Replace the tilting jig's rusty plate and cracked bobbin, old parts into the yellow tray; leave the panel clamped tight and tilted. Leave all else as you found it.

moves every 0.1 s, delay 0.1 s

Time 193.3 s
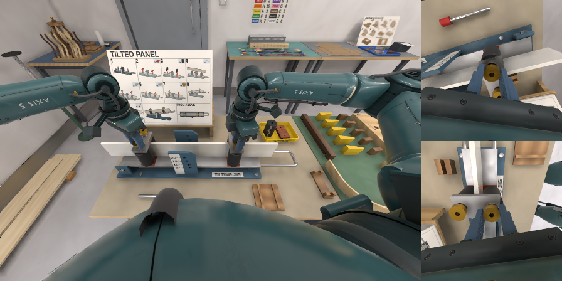C548 R523591330501600500500500400028e597537318 L438591330500600499426501567028e385529276 E485549

R500500500500560501500 L500502500501561501500
R501500500500560501500e501498499 L500502500501561501500
R501500500500560501500 L500501500500560501500
R501500500500560501500 L500501500500560501500e500499500
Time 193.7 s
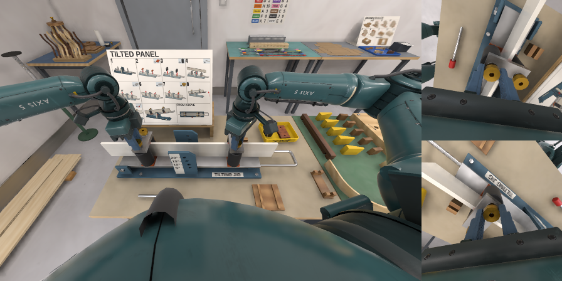C548 R523590330500600500422500438028e597536318 L438591330500600500506500600028e385530276 E485549

R501500500500560500500 L500501500501561501500
R500500500500559500500 L500501500501560501500
R500500500500559501500 L500501500500560501500
R500500500500560501500 L500501500500560501500
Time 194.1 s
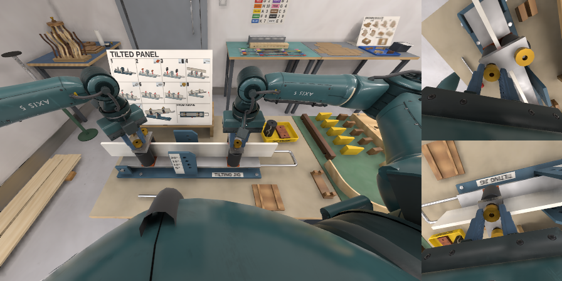C548 R523591330501600500403501522028e597538318 L438591330500600500582500557028e385531276 E485549

R500500499500560501500e501499499 L500501500500559501500e500498499
R500500500500560501500 L500501500500559501500
R500501500500556501510 L500502500500556501510
R500501500500534501509 L500502500500535501509
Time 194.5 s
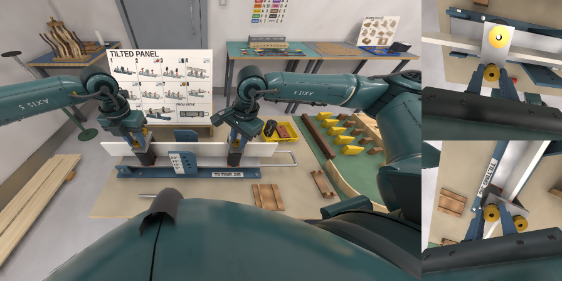C548 R523591330501600500455501589032e596538318 L438591330501600500596499474033e385530276 E485549

R500500500500512501500
L500499500
R500500500500496500500 L500499500501496500500
R500500500500475500500 L500500500501475500500
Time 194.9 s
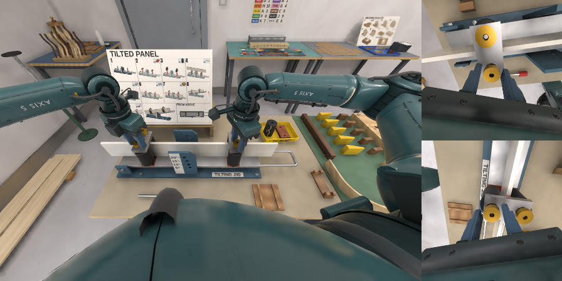C548 R523591330501600500463500593037e597538318 L438591330500600500594500465037e385531276 E485549

R500500500500453500500 L500500500500453500500
R500500500500442500500e500497500 L500500500500442499500e500497500
R500500500501440500500 L500500500500440499500
R500500500501441500500 L499500500500441499500
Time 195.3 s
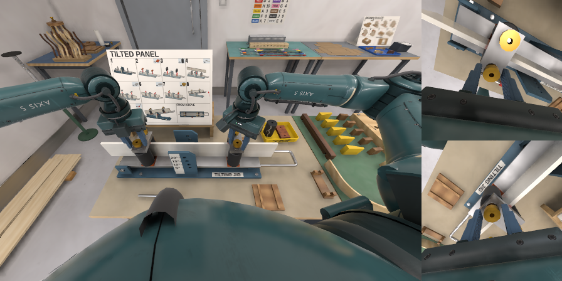C548 R523591330500600500408500539037e597537318 L438592330500600501591500542037e385530276 E485549

R500500500500441499500 L500500500500441500500
R500500500500440499500 L500500500500440500500
R500500500501441500500e500496500 L500500500500441499500e500496500
R500500500501441500500 L500500500500441499500
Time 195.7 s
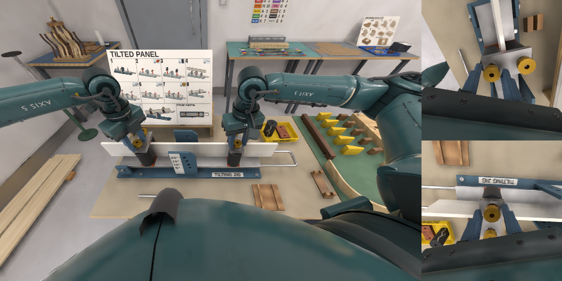C548 R523591330500600500412500452037e597537318 L438592330500600500524500597037e385530276 E485549

R500500500500441500500 L500500500501441500500
R500501500500441500500 L500500500500441500500
R500500500500440500500 L500500500500440499500
R500500500501440499500 L500500500500440499500
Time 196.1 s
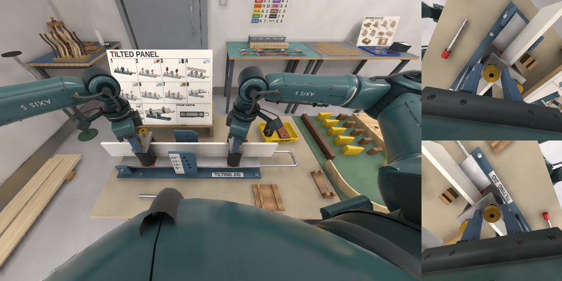C548 R523591330500600500483500401037e597537318 L438591330500600500439500579037e386530276 E485549

R500500500501441499500e499497500 L500500500500441500500e500496499
R500500500500441500500 L500500500500441500500
R500500500500440500500 L501500500501440500500
R500500500500440500500 L501500500500440500500
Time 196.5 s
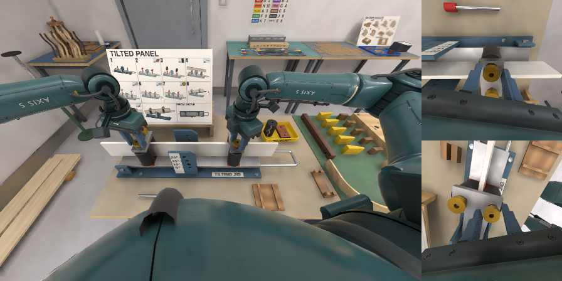C548 R523590330500600500566500425037e597536318 L438591330500600500400500502037e386528276 E485549

R500500500500440499500e498497501 L500500500500441499500
R500500500500441499500 L500500500500441499500
R500500500501441500500 L500500499500440500500
R500500500500441500500 L500500500500441500500
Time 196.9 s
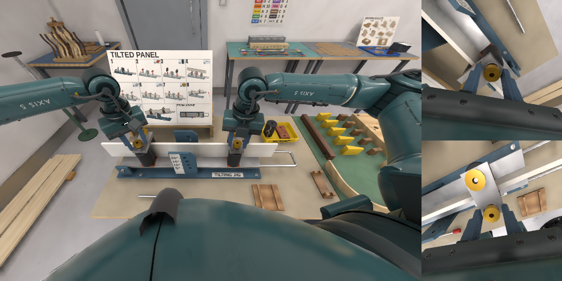C548 R523591330500600500600500505037e597537318 L438592330500600499437500423037e386529276 E485549

R500500500500441500500 L500500500500441500500
R500500500501441500500e501497499 L500500500500441499500e500495499
R500500500501444499481 L500500500500444499481
R500500500500465499500 L500500500500465500500
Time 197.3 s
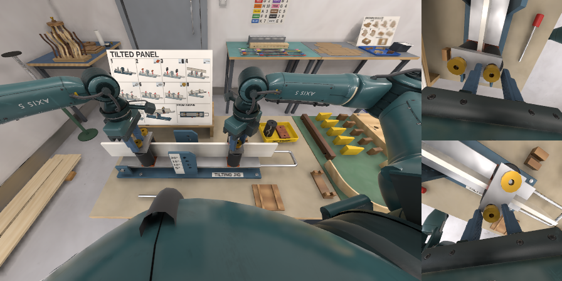C548 R523591330500600500560500580037e597536318 L438592330501600500518500402034e386527276 E485549

R500500500500488500500 L500500500500488500500
R500500500500498500500
R500500500500504500500 L500500500500504500500
R500500500500525500500 L500500500500525501500
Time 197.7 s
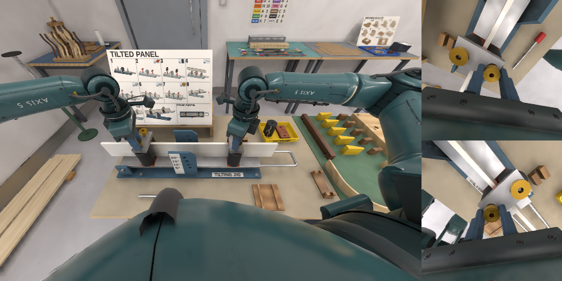C548 R523591330500600500553500585028e597536318 L438592330501600500527500404029e386527276 E485549

R500500500500547500500 L500500500500547501500
R500500500500557501500 L500500500500558501500
R500500500500560501500e502498499 L499500500500560500500
R500500500499560501500 L499500500500559500500
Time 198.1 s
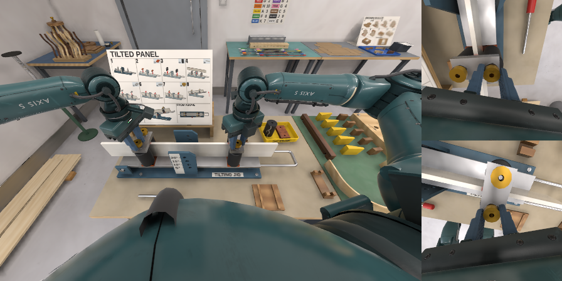C548 R523591330500600500598500522028e597537318 L438592330501600500450500413029e386528276 E485549

R500500500499560501500 L499500500500559501500
R500500500500559501500 L499500500500559501500
R500500500500560501500 L500500500500560501500
R500500500500559501500e503500499 L500500500500560501500
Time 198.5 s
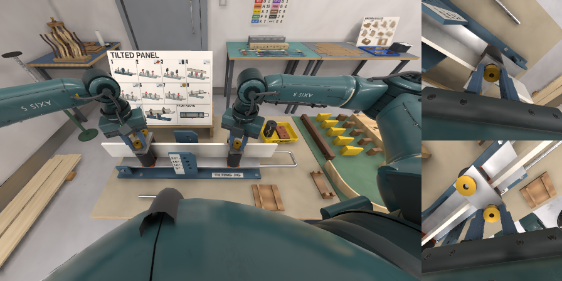C548 R523592330500600500578499437028e597538318 L438592330501600499401500485029e385530276 E485549

R500500500500559501500 L500500500500560501500e501500501
R500500500500560501500 L500500500500560501500
R500500500500560501500 L500500500501559501500
R501500500500560501500 L500500500501559501500
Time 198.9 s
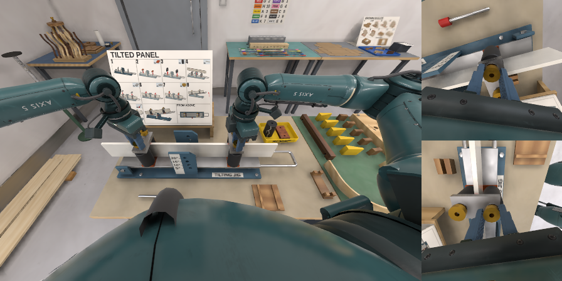C548 R523592330500600500499500400028e597538318 L438592330500600499427500568029e385530276 E485549

R501500500500559501500e501500499 L500500500500559501500
R501500500500559500500 L500500500500559501500e500499500
R501500500500559500500 L500500500501559501500
R501500500500560501500 L500500500500560501500
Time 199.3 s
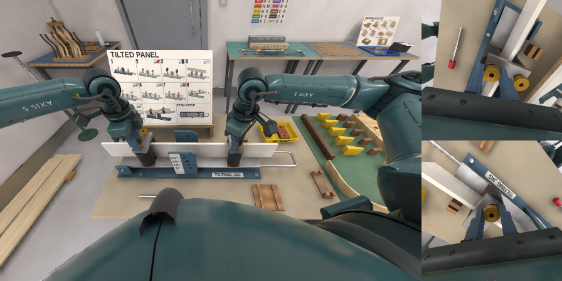C548 R523592330500600500421500438028e597538318 L438592330500600500507500600028e386531276 E485549

R500500500500559501500 L500500500500560500500
R500500500499560501500e500501500 L500500500500560500500
R500500499499559501500 L500500500500559501500e500499500
R500500499500560501500 L500500500500559501500
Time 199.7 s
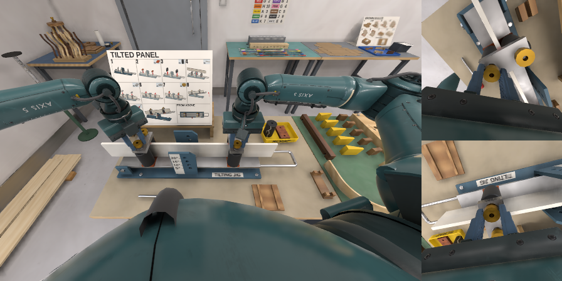C548 R523592330501600500403501523028e597538318 L438592330500600500583500556028e385531276 E485549

R500500499500559501500 L500500500500559501500
R500500500500559501500 L500500500500559501500
R500500500500555501510 L500500500500556501510
R500500500500534501509e503499499 L500500500500534501509
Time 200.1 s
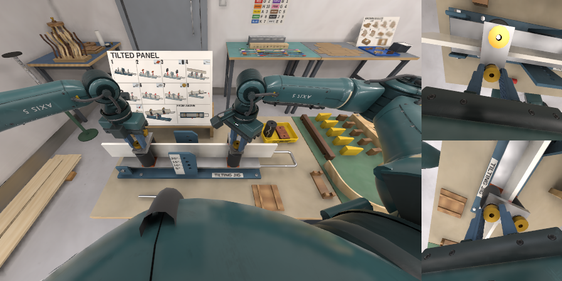C548 R523592330501600500454501589031e596540318 L438593330501600500596499473029e385532276 E485549

R500500500500513501500 L500500500500512501500e502497502
hold
hold
L500501500500500500500
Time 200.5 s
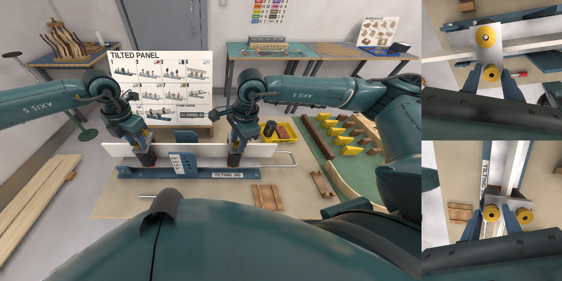C548 R523592330500600500465500594037e597539318 L438593330500600500593500463037e385531276 E485549

hold
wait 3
R500500500500475500500 L500500500500475500500
R500500500500450500500 L500500500500450500500
R500500500500441500500 L500500500500442499500
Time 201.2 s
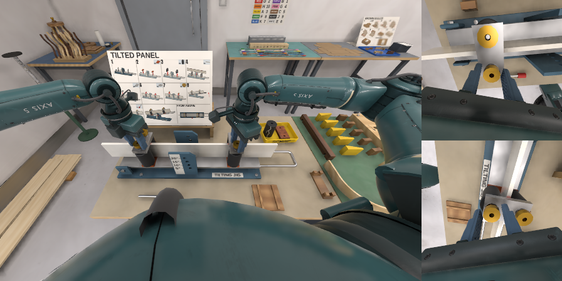C548 R523592330500600500442500582037e597539318 L438593330500600500599500488037e385532276 E485549

R500500500501440499500 L500500500500440499500e500498500
R500500500501441499500 L499500499500441500500
R500500500500441500500 L500499500500441500500
R500500500500441500500 L500500500500440499500
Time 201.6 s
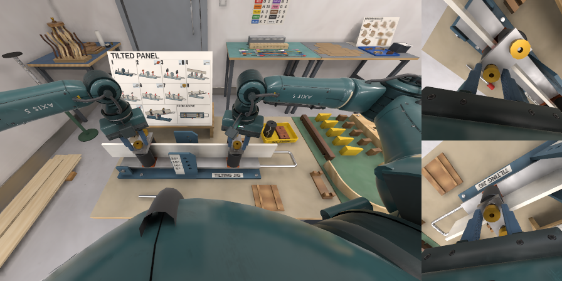C548 R523593330501600500400501506037e597539318 L438593330500600500572500570037e385532276 E485549

R500500500501441500500 L500500500501441499500e500496499
R500500500501440500500e500497500 L500500499501441500500
R500499500500440499500 L500499500500441500500
R500499500500441499500 L500499500500441499500
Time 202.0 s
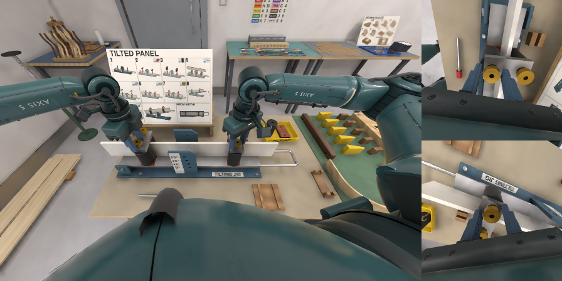C548 R523591330500600501433500426037e597537318 L438591330499600500491500600037e386528276 E485549

R500501499500441500500 L500501500500440499500
R500500500500441500500e500498500 L500500500500440500500
R500500500501441500500 L500500500500441500500
R500500500500440500500 L500500500500440499500
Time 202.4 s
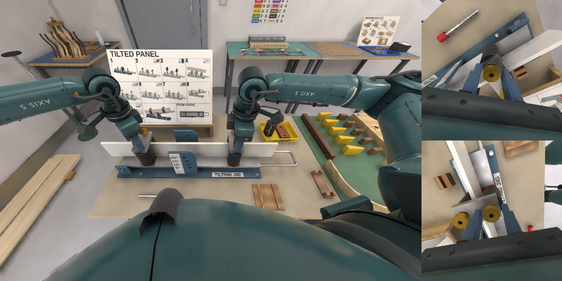C548 R523590330500600500516500401037e597536318 L438591330499600499416500555037e386529276 E485549

R500500500500440500500 L500499500501440499500
R500500500501441500500e499497500 L500500500500441500500e500495500
R500500500501440500500 L500500500500441500500
R500500500500441499500 L500500500500441500500
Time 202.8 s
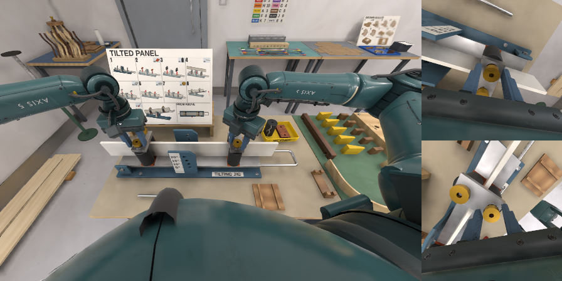C548 R523591330499600500587501451037e597536318 L438591330500600499405500468037e386528276 E485549

R500501500500441499500 L500501500500441499500
R500500500500441500500 L500500500500441499500
R500500500501441500500e500497500 L501500500500441500500e500498500
R500500500501440499500 L501500500500440500500
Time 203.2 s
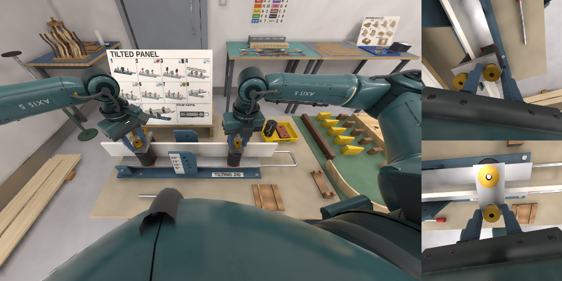C548 R523591330500600499593501538037e597536318 L438592330501600500466500406037e386528276 E485549

R500500500500445499481 L500500500500445499481
R500500500500465500500 L499501500500465499500
L500500500500488500500
hold
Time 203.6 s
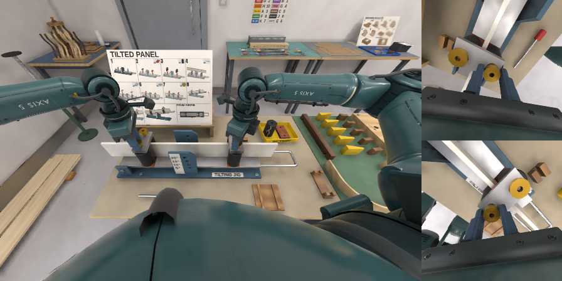C548 R523591330500600500552500586029e597536318 L438592330501600500528500404029e385528276 E485549

R500500500500504500500 L500500500500504500500
R500500500500525500500 L500500500500525500500e501498501
R500500500500547500500 L500500500500547501500
R500500500499558500500 L500500500500558501500
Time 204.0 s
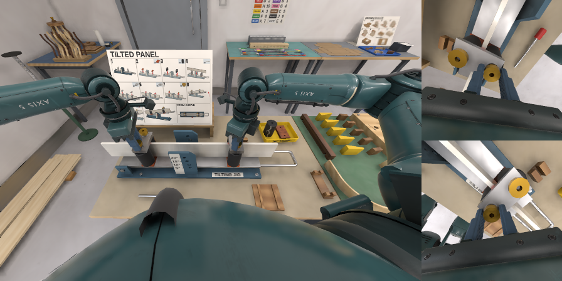C548 R523592330500600500572500570028e597537318 L438592330501600500504500400029e386528276 E485549

R500500500499560501500e499499500 L500500500500560501500
R500500500500560501500 L500500500500560500500
R500500500500559501500 L500500500500559501500e501500501
R500500500500559501500 L500500500500559501500
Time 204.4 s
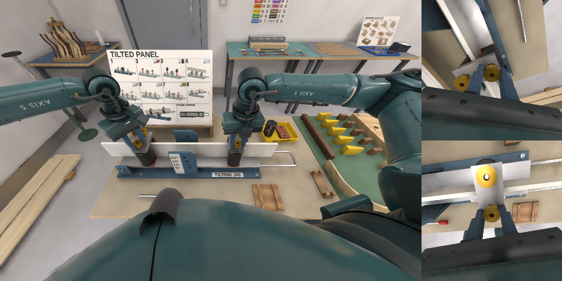C548 R523591330500600500599500488028e597536318 L438592330501600500424500434028e386529276 E485549

R500500500500560501500 L500500500500560501500
R500500500500559501500 L500500500500559501500
R500500500500559501500e503498499 L500500500500559501500
R500500500500560501500 L500500500500560501500e501499501
